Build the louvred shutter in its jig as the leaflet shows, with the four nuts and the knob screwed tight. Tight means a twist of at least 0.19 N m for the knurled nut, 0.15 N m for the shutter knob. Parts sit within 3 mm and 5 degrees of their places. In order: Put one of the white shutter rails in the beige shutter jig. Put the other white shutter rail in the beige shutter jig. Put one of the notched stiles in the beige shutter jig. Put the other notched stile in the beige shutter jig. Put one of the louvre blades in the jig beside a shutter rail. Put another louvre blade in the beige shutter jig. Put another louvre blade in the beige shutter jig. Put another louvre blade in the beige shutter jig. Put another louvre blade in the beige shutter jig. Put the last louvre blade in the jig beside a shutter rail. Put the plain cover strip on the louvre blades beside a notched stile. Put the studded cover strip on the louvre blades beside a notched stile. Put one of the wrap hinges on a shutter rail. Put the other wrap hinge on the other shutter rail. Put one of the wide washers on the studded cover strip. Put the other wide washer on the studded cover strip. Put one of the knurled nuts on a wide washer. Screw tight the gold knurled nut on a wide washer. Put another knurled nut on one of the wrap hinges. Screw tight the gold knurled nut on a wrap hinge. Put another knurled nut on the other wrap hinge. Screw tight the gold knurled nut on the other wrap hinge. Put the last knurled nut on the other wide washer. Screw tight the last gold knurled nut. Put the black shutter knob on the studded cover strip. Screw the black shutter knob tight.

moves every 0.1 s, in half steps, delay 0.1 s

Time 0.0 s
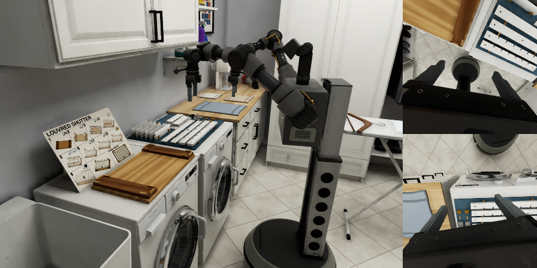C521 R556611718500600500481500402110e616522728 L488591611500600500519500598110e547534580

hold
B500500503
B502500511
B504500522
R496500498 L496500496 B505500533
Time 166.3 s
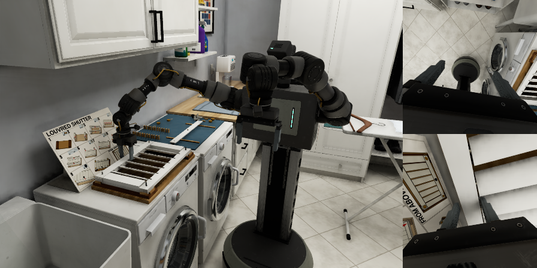C521 R406657565500600500593500462048e451557601 L546591454500600500412500548110e593535501

R500468500
R502454500
R502452500
R502468500
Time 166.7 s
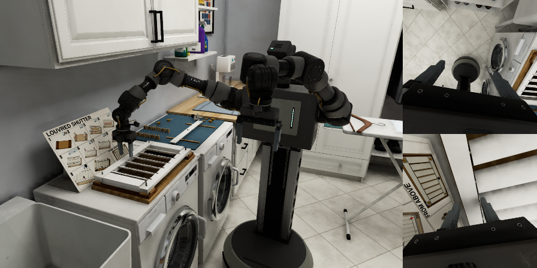C521 R406652565500600500593500462048e452554602 L546591454500600500412500548110e593535501

R500488500
hold
hold
hold
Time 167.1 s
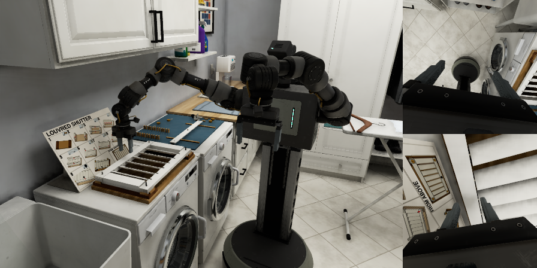C521 R406647565500600500593500463048e453552602 L546591454500600500412500548110e593535501

B496500495
B486500482
R501500506 L499498506e510488499 B471501466
R500498514 Le510486499 B458501454
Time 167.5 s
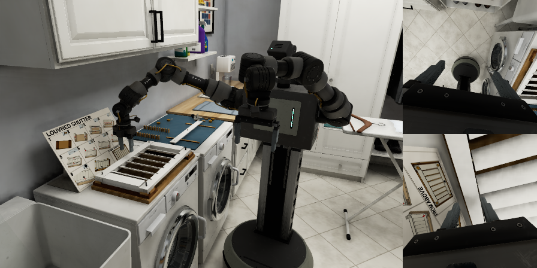C521 R406648572500600501592500460048e455552608 L543592456500600501414500550110e592535503

R504496519496502502500 B451502448
B450502445
L506498501 B456501450
L499504490 B468500465
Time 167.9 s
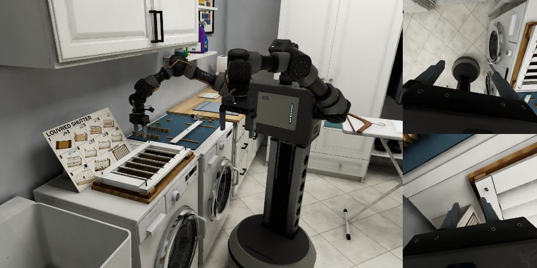C521 R416648623500600499583500444048e469552650 L532590487500600500423500564110e589533522

R496502485 B483500481
hold
R497502488502498498500 L499504490e490512503
L501502494e490512503
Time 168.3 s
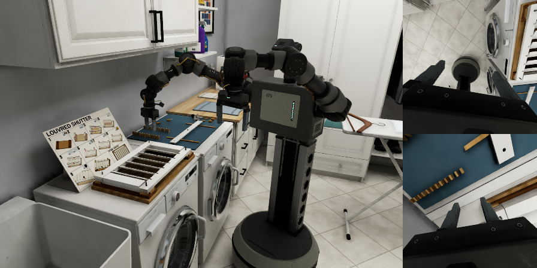C521 R423647642499600499580500439048e478552666 L530590499500600499427500569110e589533531

hold
R501498506
hold
hold
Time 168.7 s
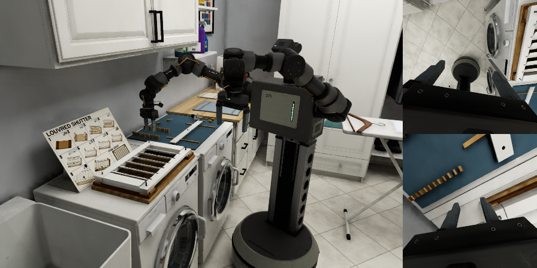C521 R423648642500600500580500440048e478552665 L529591498500600500427500569110e587535531

hold
hold
hold
R521500510500496500503
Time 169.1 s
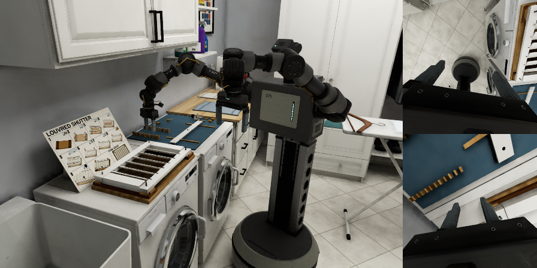C521 R423648642500600500580500440048e478552665 L529591498500600500427500569110e587535531

R542500519500492500500
R563498529500490500500
R574498537500488500500
R591498547500484500500
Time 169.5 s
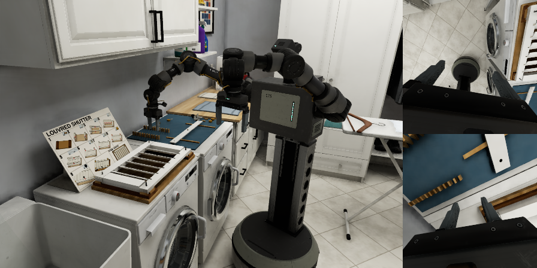C521 R430648645500600500582500443051e481549673 L529591498500600500428500569110e587535531

R601500550500482500500
R605502550500482500500
R601506548500484498500e549498582
R588510542500486498500
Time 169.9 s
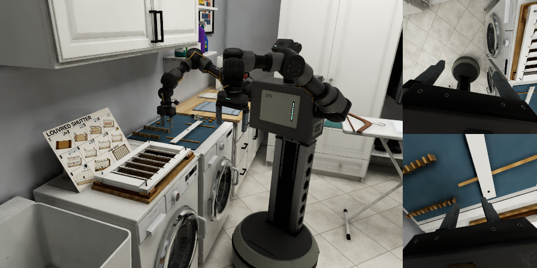C521 R449648655499600500588501453051e490548693 L529591498500600500427500569110e587535531

R573514535500488498500
R552520524502490498500
R532522516502492498500
R515516508
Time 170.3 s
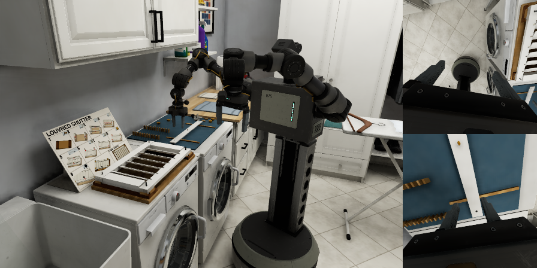C521 R464650662499600499592500461051e497549704 L529591498500600500427500569110e587535531

hold
hold
hold
R506502515
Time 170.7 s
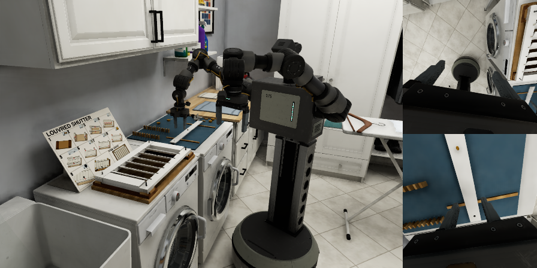C521 R466653663500600500593500463051e497550705 L529591498500600500427500569110e587535531

R512508532
R519512546
R520516553
R523520559
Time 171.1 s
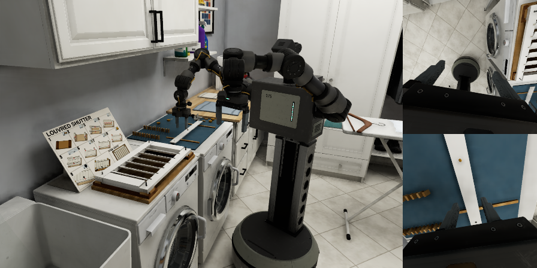C521 R469654670500600500593500463051e500549708 L529591498500600500427500569110e587535531

R525524561
R524528557
R518532550500502500500
R514532538
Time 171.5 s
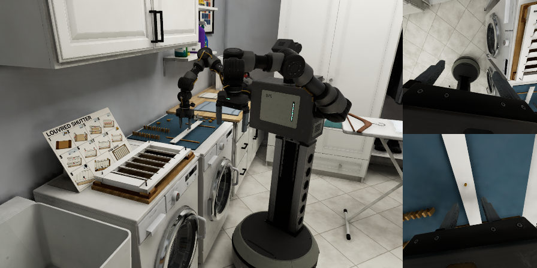C521 R474660682500600500593500463051e506549714 L529591498500600500427500569110e587535531

R511532527
R506526515
R503520506
R502510502
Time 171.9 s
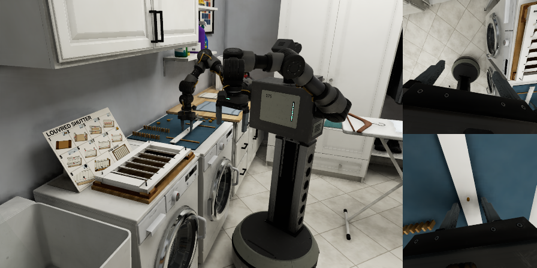C521 R475666686500600500593500462051e507551716 L529591498500600500427500569110e587535531

hold
hold
R500500500500500500480
hold
hold
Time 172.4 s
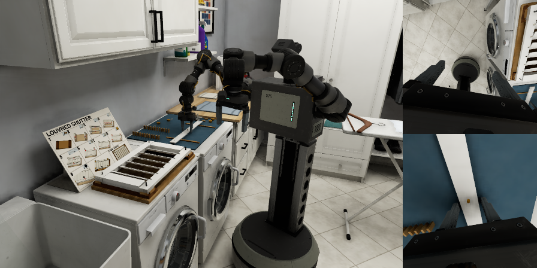C521 R476667687500600500593500462050e506552716 L529591498500600500427500569110e587535531

hold
hold
hold
R502480500
R502458500
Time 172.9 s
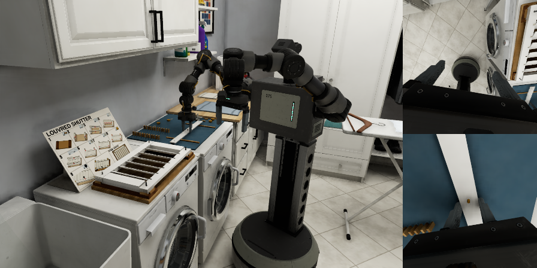C521 R476667687500600500593500462039e506552716 L529591498500600500427500569110e587535531

R500434500
R500424498
R500422498
R500432500
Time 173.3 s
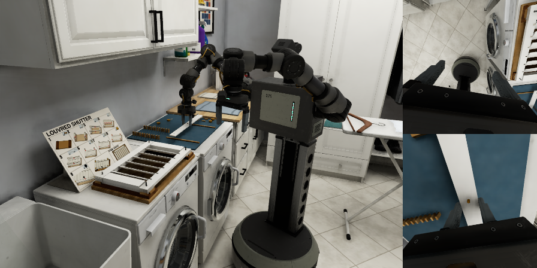C521 R476654687500600500593500462039e512544715 L529591498500600500427500569110e587535531

R500458500
hold
hold
R500500500
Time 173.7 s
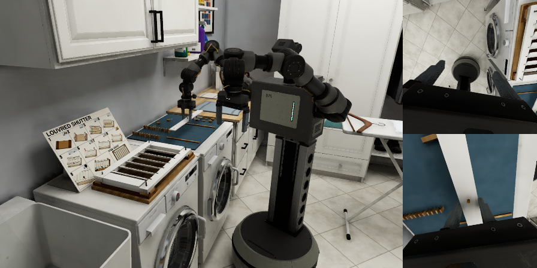C521 R476646687500600500593500462039e516538714 L529591498500600500427500569110e587535531

hold
B500500505
B500500517
B500500531
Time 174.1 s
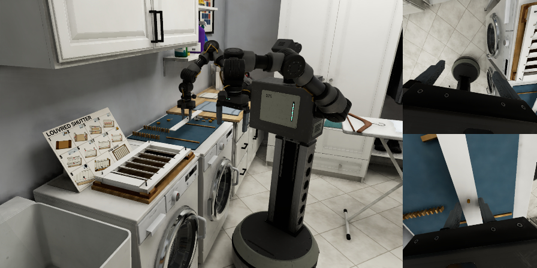C521 R475646685500600500593500463039e516538714 L530591498500600500427500568110e587535531

R500498496 L502500496e509492495 B500500535
R500498496 B500500525
L502500498 B504500512
L497498506e492508503 B515500509
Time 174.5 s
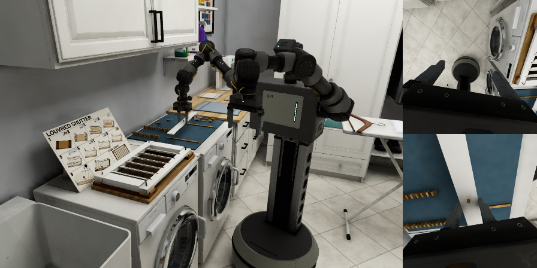C521 R470646672500600500596500471039e508538704 L541591490500600500421500562110e596534528

R498502504 B530500518
L493506493e504496498 B544501530
R494500485 B553502537
B558502539
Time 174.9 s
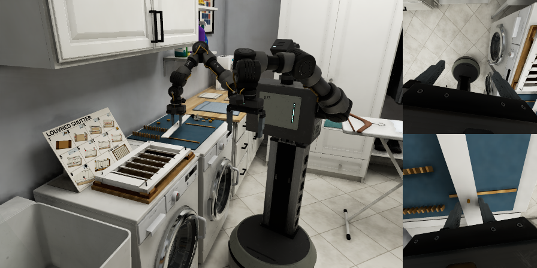C521 R459647654500600499597499476039e498538691 L539590476500600499418501557110e593534518

B557502536
B551502533
B538501525
B524501514
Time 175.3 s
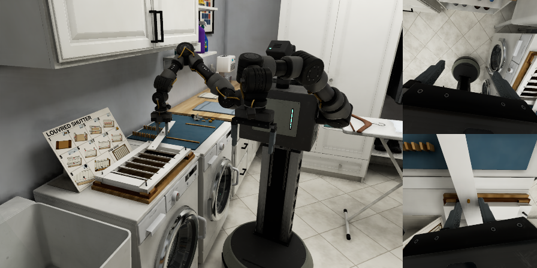C521 R443647617501600500599500486039e477538658 L542591448500600500413500549110e591534497

R505498507 Le492508503
L505492511
hold
hold
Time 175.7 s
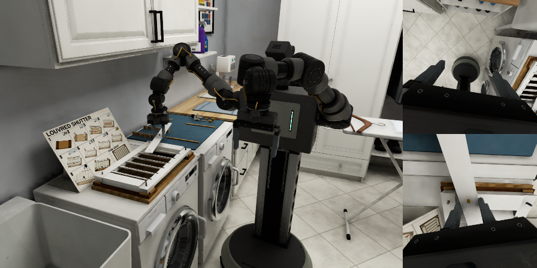C521 R441646612500600500599500488039e473538649 L542591445500600500412500547110e589535491

hold
hold
hold
L504498502
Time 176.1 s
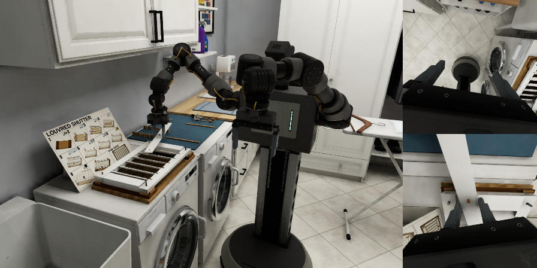C521 R441647612500600500599500488039e473538650 L542591444500600500412500547110e589535492

hold
hold
R497500477500502500500
R493500453500506500500
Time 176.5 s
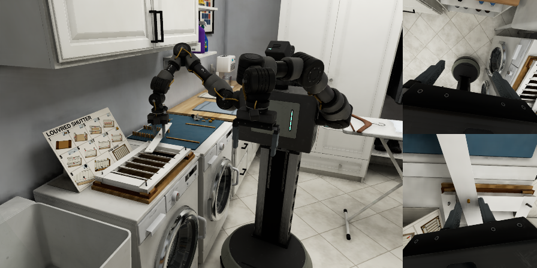C521 R441647612500600500599500488039e473538650 L542591445500600500412500548110e589535492

R492500431500508500500
R493500417500510500500
R500498397500512500500
R505498384500514500500e450516424
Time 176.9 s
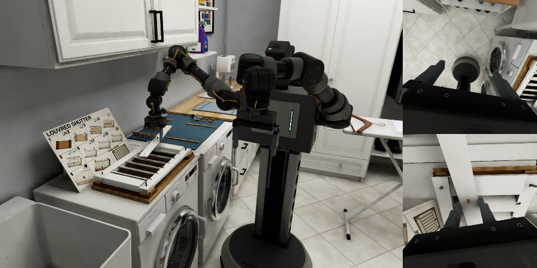C521 R439647598500600500598500481039e466541643 L542591445500600500412500547110e589535492

R512500377500514500500e454508412
R517500373498514500500e462502397
R518498377498514500500
R519498387498514500500
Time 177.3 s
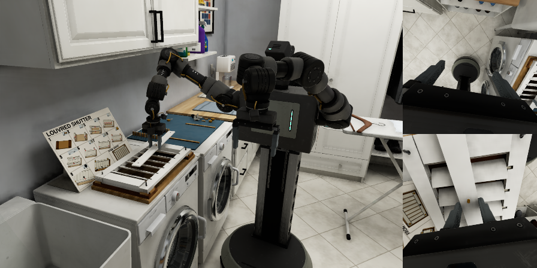C521 R441647573500600501596500471039e457543625 L542591445500600500412500547110e589535492

R517498401498512500500
R516498417498510500500
R511498437498506500500
R507498455498504502500
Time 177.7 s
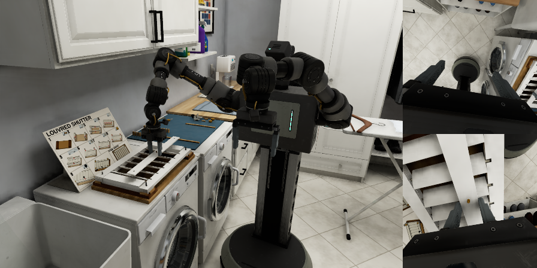C521 R445647553500600501593500463039e454541605 L542591445500600500412500548110e589535492

R505498476
R501498490
hold
hold
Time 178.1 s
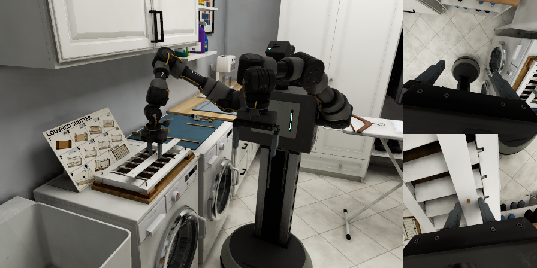C521 R445647549500600500593500462039e455540599 L542591445500600500412500547110e589535492

hold
R513500495
R527500491
R544502485
R550506482500500498500
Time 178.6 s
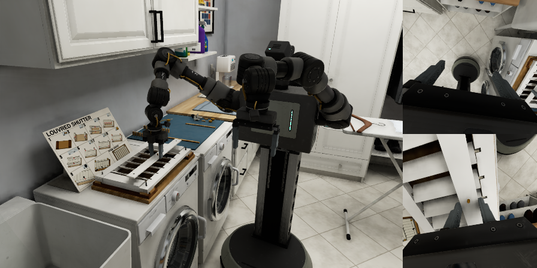C521 R448647548500600500593500462039e455540598 L542591445500600500412500547110e589535492

R550512482
R542516485
R529518489
R517518496
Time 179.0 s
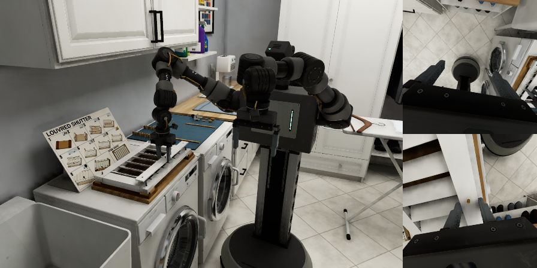C521 R457649544500600500593500462039e455540593 L542591445500600500412500547110e589535492

R508512497
hold
hold
hold
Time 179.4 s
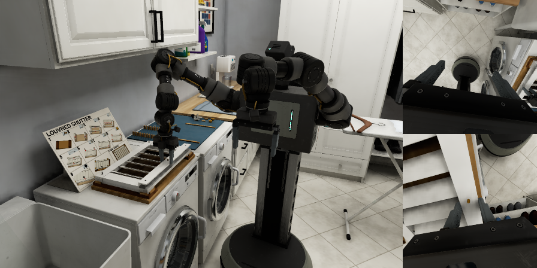C521 R459652543501600500593499462039e455541591 L542591445500600500412500548110e589535492

R500502502
R500504502
R500508502
R500510500
R500512500
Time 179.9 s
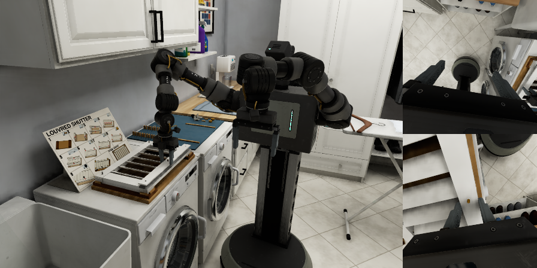C521 R459653544500600500593499462039e455541591 L542591445500600500412500547110e589535492

R500518500500502500500
hold
hold
hold
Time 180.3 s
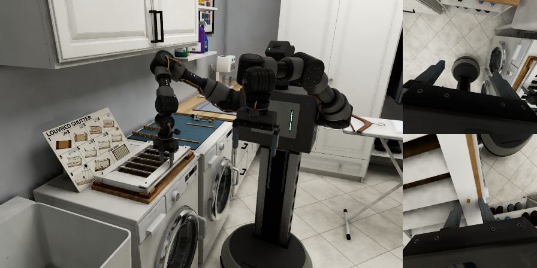C521 R459655544501600500593499462039e454543590 L542591445500600500412500547110e589535492

R500500498
R502502498
R502504498
R502508498
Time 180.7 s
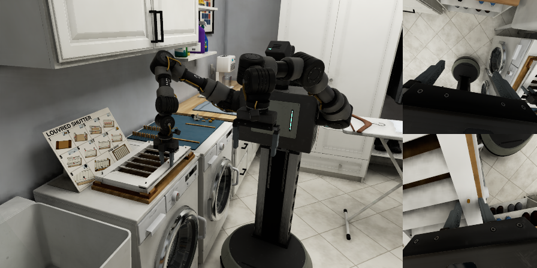C521 R460655544500600500593500462039e454543589 L542591445500600500412500547110e589535492

R502508498
R502508498
hold
hold
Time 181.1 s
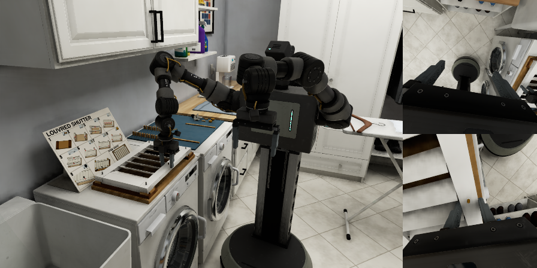C521 R460657544500600500593500462039e453544588 L542591445500600500412500548110e589535492

R500500500500502500500
hold
hold
R500500500500502500514
R500500500500502500509
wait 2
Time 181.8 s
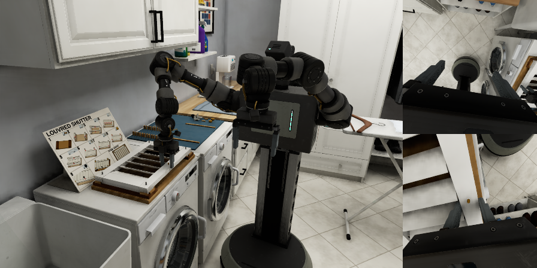C521 R460657544500600500593500462047e453544588 L542591445500600500412500547110e589535492

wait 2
R500498500
R500494500
R500486500
R502476500
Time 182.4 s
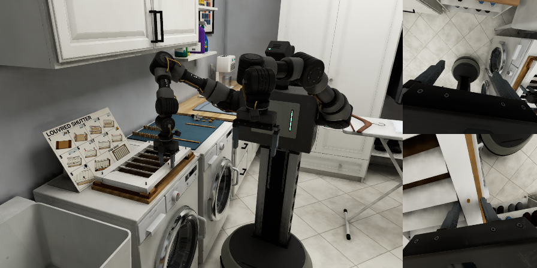C521 R460657543500600500592500462048e453544588 L542591445500600500412500547110e589535492

R502470500
R502468500
R500476500e502494514
R500488500
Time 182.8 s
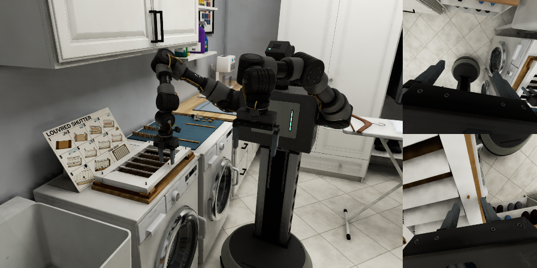C521 R460651544500600500592500462048e455540591 L542591445500600500412500547110e589535492

hold
hold
hold
R487500488500500500467
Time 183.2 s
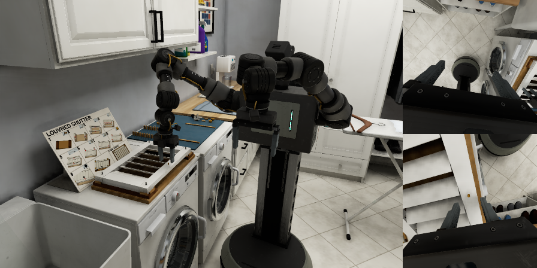C521 R460650544500600500592500461048e455541592 L542591445500600500412500547110e589535492

R474500477
R460502465
R452504458e493518473
R445506453e487530470
